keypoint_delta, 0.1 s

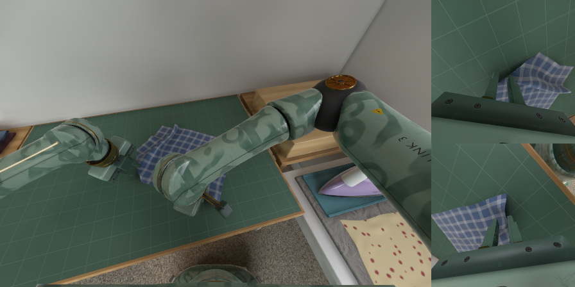R -40 453 172, 9 97 23, -36 25 -90, 20. L -263 454 255, 10 97 23, 35 -25 90, 20. Base. Head 0 52. Camera 1282, 0 78 62, 100 0 0

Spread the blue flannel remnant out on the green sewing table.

R499497495500499504497501496 L499496497501500502497502494 B500500500 E500500
